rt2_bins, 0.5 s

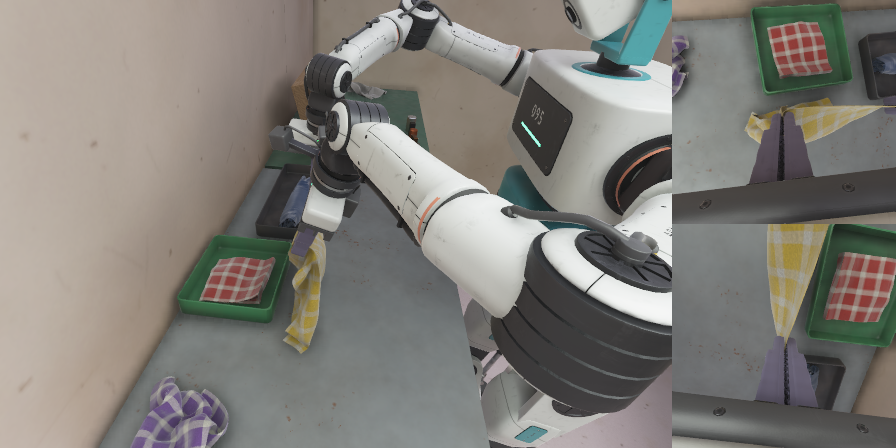R 506 -40 200, 7 -7 -99, 100 1 7, 2. L 507 136 219, 32 -23 -92, -3 -97 24, 3. Base. Camera 408 623 624, 7 -81 -58, -99 -12 4

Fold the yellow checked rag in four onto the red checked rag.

0 85 128 83 128 124 128 255 85 128 85 133 143 126 255 128 128 128
